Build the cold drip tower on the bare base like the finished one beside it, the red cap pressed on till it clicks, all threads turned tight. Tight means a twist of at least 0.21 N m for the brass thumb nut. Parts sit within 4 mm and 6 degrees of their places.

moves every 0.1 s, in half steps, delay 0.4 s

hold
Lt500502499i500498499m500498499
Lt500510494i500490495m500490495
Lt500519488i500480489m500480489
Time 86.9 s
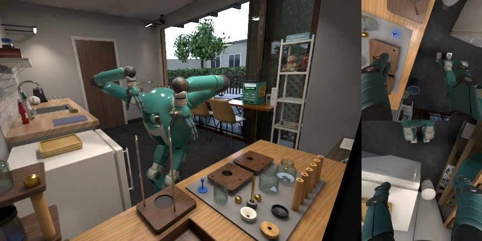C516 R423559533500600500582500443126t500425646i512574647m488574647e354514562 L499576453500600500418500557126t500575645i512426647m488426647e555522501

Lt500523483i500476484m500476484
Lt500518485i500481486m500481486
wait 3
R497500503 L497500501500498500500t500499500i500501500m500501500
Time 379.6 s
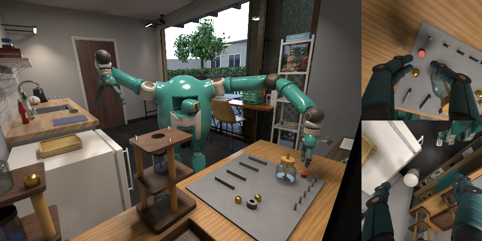C516 R401539489500600499600500504126t500425646i512574647m488574647e373496558 L648615443500600500450500413035t500527645i512474646m488475646e632523508

L500558500
L501558498
L500552500
L500536500
L500518500
hold
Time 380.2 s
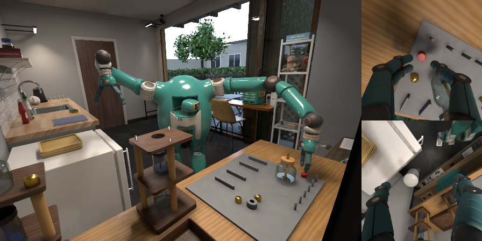C516 R401539489500600499600500504126t500425646i512574647m488574647e373496558 L648623443500600500451500413035t500527646i512474646m488474646e630527505

hold
hold
hold
Lt500495500i500505500m500505500
hold
Lt500495500
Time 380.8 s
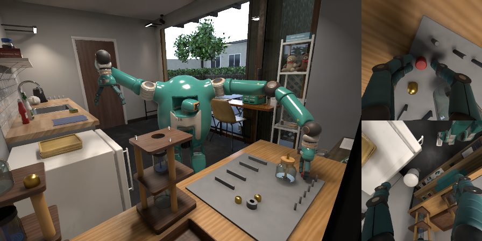C516 R401539489500600499600500504126t500425646i512574647m488574647e373496558 L648631443500600500451500413035t500527646i512474646m488474646e629533503

Lt500495500i500505500m500505500
Lt500495500i500505500m500505500
Lt500495500m500505500
Lt500495500i500505500m500505500
Lt500499500i500505500m500505500
Lt500499500i500501500m500501500
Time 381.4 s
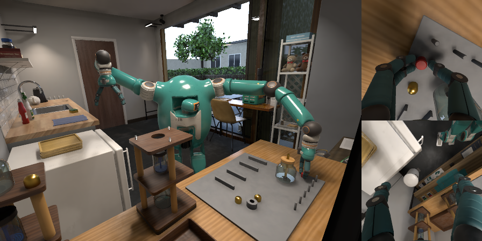C516 R401539489500600499600500504126t500425646i512574647m488574647e373496558 L648631443500600500451500413023t500520646i512480646m488480646e629533503

Lt500494498i500502499m500503499
Lt500489496i500505498m500505498
Lt500487495i500507497m500508497
L500490500t500489496i500508497
L500470500t500489496i500509497m500510497
L500446500
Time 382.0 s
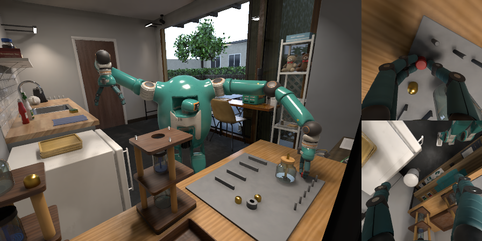C516 R401539489500600499600500504126t500425646i512574647m488574647e373496558 L648631443500600500451500413016t500517646i512484647m488484647e629533503

L499428502
L499414502m500509496
L500408500
L494404499
L483406499
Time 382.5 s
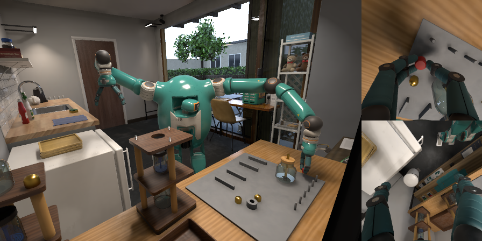C516 R401539489500600499600500504126t500425646i512574647m488574647e373496558 L648623443500600500451500413014t500516645i512484646m488484647e630528505

L463414498e500454520
L440432496e496458514
L421456494
L409478493
L408488490
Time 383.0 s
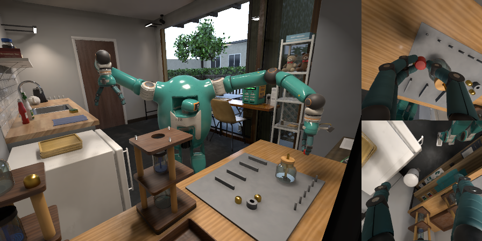C516 R402539489500600499600500504126t500425646i512574647m488574647e373496558 L645597443500600500451500413014t500516645i512484646m488484646e633516512

L413494493
L427496495
L449498496
L473498496
L490500498
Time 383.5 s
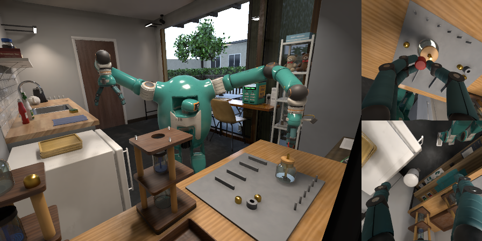C516 R401539489500600499600500504126t500425646i512574647m488574647e373496558 L623588441501600500451500413014t500516645i512484646m488484646e631508512

hold
hold
L500500500
hold
hold
